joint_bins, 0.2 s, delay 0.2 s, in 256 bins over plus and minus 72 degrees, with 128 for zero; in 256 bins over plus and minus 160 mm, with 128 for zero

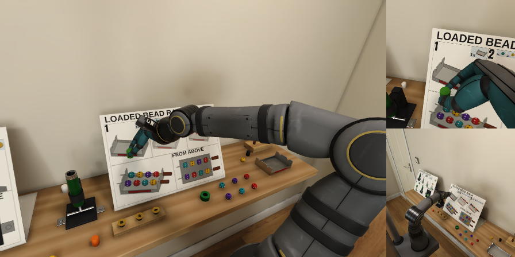R joints 110 29 125 125 -23 22 52, 463 113 201, 15 62 -77, 97 -23 0, 5, tips 12 27 104, 13 53 105, 5 38 53. Torso joints 483. Base. Camera -19 202 516, 77 -46 -44, -48 -87 7

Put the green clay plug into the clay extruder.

122 117 129 123 132 126 133 0 128 128 128 128 128 128 128 128 128 128 128 128 128
